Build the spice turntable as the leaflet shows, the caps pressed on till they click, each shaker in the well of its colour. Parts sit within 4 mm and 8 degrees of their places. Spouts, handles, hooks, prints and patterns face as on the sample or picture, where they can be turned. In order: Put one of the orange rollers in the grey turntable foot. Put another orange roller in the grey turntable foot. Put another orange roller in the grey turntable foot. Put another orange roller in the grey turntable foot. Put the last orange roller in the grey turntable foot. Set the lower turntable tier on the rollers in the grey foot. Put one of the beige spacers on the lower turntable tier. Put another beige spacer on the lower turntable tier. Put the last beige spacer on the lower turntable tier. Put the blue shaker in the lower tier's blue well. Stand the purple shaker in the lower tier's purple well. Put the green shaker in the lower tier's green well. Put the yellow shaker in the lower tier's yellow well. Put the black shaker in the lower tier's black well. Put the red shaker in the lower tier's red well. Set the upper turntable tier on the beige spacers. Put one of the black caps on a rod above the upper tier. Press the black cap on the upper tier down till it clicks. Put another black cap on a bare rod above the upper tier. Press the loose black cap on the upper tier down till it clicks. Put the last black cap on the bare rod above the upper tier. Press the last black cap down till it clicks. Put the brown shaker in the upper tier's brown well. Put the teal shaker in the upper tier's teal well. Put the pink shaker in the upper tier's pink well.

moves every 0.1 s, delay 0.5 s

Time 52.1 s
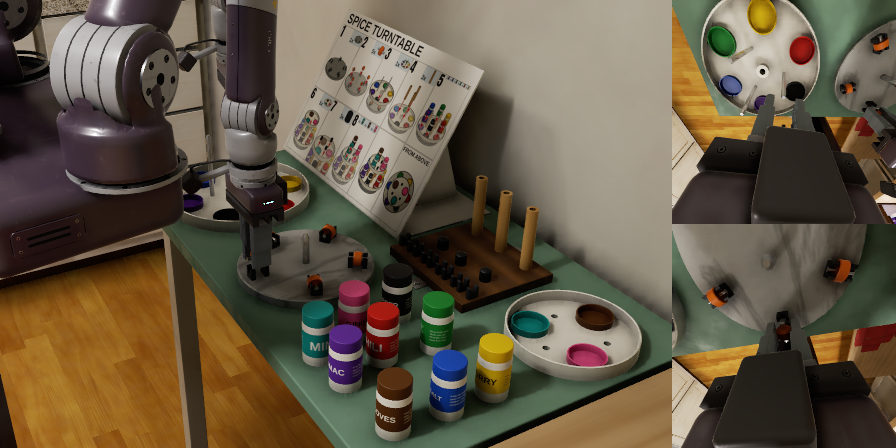C529 R472664526500600500550500413021e472537525 L461641585500600499533499406028e435520570

R500507500
R500505499
hold
R499500499
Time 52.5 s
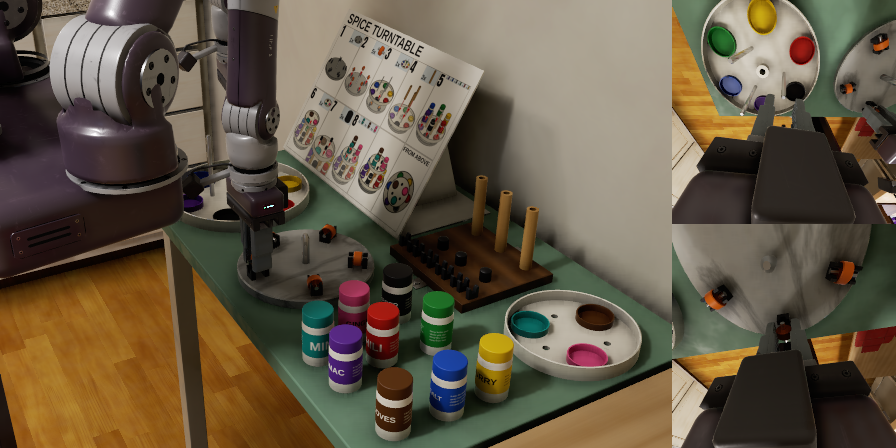C529 R472666527500600500550500413021e472540526 L461641585500600499533499406028e435520570

hold
hold
R499500499500500500514
hold
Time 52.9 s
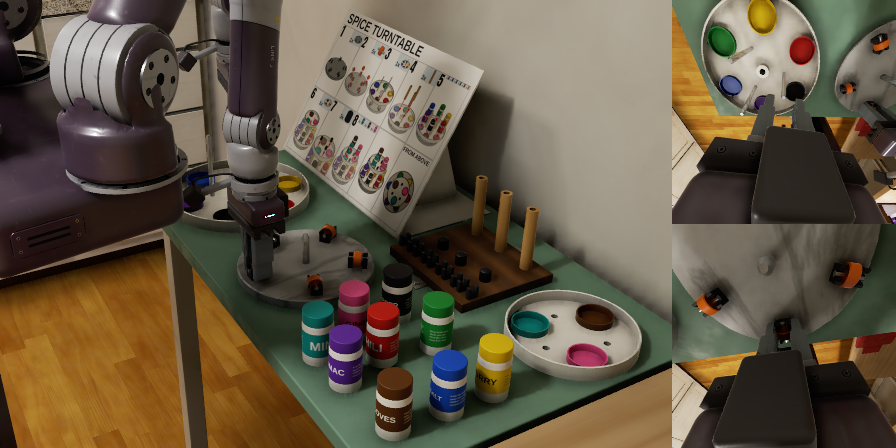C529 R472670527500600500550500413021e473543527 L461641585500600499533499406028e435520570

hold
hold
R500495500 L500504500
R500487500 L500511500501499500500
R501482499500500500497 L500519500
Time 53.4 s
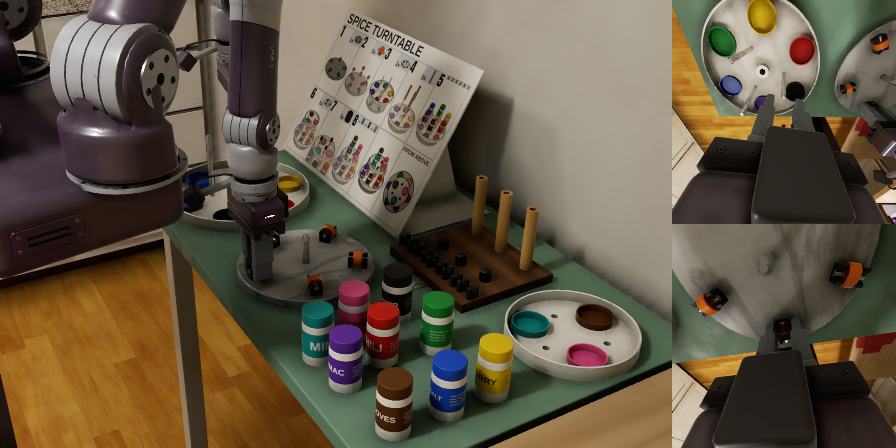C529 R472670526500600500550500413035e473543527 L461641585500600499533499406028e435520570

R503483498500500500497 L500524499
R510485495500500499500 L500525499
R521485492 L500523499
R533486487501500498500 L500519499
